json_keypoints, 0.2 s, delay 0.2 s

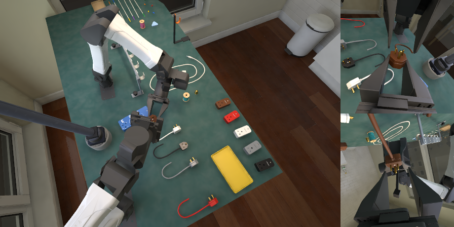R 239 -52 183, 41 83 -37, -87 48 10, 46. L 250 -33 157, -50 -78 -37, -86 48 14, 31. Camera 251 -291 754, 10 40 -91, 96 -27 -1
{"right": {"points": [188.9, -151.5, 227.3, 267.6, -67.6, 179.6, 209.7, -35.7, 186.6]}, "left": {"points": [310.3, 60.9, 201.8, 228.3, -20.6, 160.9, 272.4, -45.4, 153.8]}}

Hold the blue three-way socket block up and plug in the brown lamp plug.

{"right": {"points": [177.0, -168.2, 251.1, 254.4, -86.1, 198.5, 197.6, -53.6, 207.0]}, "left": {"points": [314.7, 59.4, 202.3, 235.6, -22.6, 158.0, 274.9, -47.1, 157.4]}}
